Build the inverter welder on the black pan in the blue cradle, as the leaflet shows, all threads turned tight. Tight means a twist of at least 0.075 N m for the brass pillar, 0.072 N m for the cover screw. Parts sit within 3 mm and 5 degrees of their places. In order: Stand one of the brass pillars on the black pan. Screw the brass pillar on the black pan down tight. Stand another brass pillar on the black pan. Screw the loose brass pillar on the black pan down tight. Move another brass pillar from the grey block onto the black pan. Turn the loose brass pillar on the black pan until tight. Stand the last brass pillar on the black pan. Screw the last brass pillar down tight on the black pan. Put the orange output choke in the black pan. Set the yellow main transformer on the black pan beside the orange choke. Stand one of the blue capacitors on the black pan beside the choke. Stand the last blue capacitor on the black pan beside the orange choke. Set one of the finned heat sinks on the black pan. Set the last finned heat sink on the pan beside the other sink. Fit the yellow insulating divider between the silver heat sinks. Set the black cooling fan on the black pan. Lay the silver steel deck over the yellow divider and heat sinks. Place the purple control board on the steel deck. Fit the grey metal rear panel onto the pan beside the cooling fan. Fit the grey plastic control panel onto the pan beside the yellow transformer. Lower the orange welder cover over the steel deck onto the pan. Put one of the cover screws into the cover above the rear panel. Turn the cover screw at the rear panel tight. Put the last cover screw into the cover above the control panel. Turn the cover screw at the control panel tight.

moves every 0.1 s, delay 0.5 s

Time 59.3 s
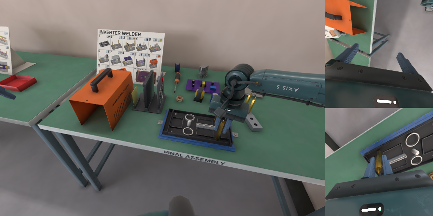C541 R553607342499600499404500528020e604537289 L406560311506590543473543414110e366551235 E506541

R500500500500500500489
hold
hold
R500500500
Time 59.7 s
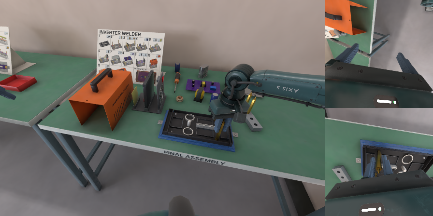C541 R553607342499600499401499487020e604538289 L406560311506590543473543414110e366550235 E506541

R500500500500513500500
R500500500500536500500e498495501
R500500500500552499500
R500500500500557499500
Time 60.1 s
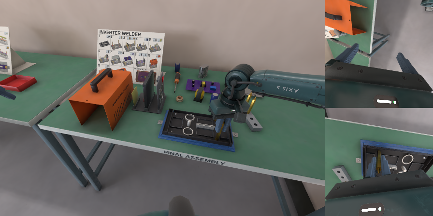C541 R553607342500600499401499487013e604538289 L406560311506590543473543414110e366550235 E506541

R500500500500558500500
R500500500500558499500
R500500500500558499500
R500500500500558499500
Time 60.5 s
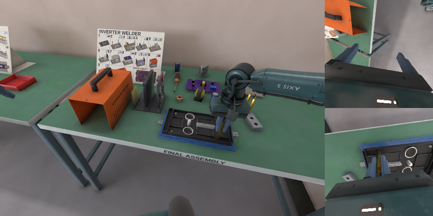C541 R554605342500600499405500532013e604535289 L406558311506590543473543414110e366550236 E506541

R500500500500558500500e499497501
R500500500500558500500
R500500500499557500500
R500500500499558500500e498495501
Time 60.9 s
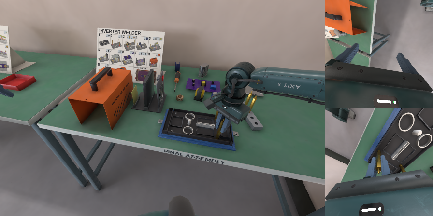C541 R553606342500600499464500593013e604535289 L406558311506590543473543414110e366550236 E506541

R500500500500558499500
R500500500500557499500
R500500500500558500500
R500500500500558500500
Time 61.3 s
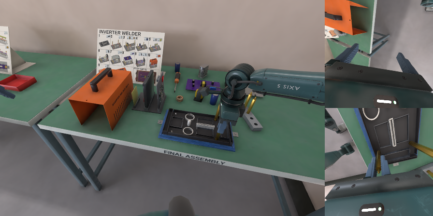C541 R554607342500600499548501588013e604535289 L406559311506590543473543414110e366550236 E506541

R500500500500558499500
R500500500500558499500
R500500500500558499500e498495501
R500500500500558499500
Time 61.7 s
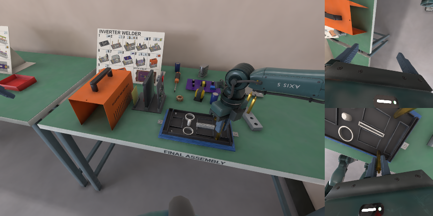C541 R554606342499600499598501519012e604533289 L406559311506590543473543414110e366550236 E506541

R500500500499558500500
R500500500499558500500
R500500500500557499500e497493501
R500500500500557499500
